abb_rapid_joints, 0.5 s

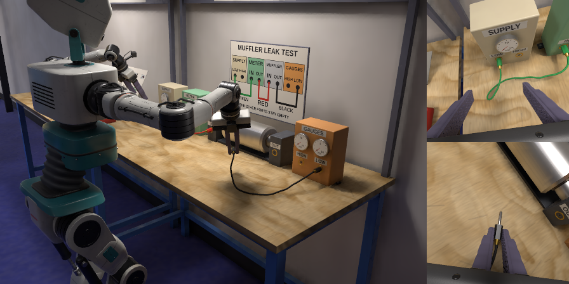R joints 92 94 -88 115 -84 70 -25, 426 -406 94, 34 22 -91, 70 -71 10, 16. L joints 88 68 -72 119 -110 85 44, 517 318 167, 54 5 -84, -7 -99 -10, 100. Torso joints 334. Base. Camera -543 -1283 585, 66 67 -33, 71 -70 0
T_ROB_R: MoveAbsJ [92.0,93.6,-87.8,114.8,-83.7,70.3,-25.0], vmax, fine, tool0;
T_ROB_R: g_MoveTo 15.5;
T_ROB_L: MoveAbsJ [88.0,68.0,-72.5,119.0,-109.8,85.4,43.6], vmax, fine, tool0;
T_ROB_L: g_MoveTo 100.4;
Set_torso [334.0];
Set_base [0.0,0.0,0.0];

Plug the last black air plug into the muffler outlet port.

T_ROB_R: MoveAbsJ [90.2,88.0,-87.1,110.6,-96.5,68.6,-0.7], vmax, fine, tool0;
T_ROB_R: g_MoveTo 0.3;
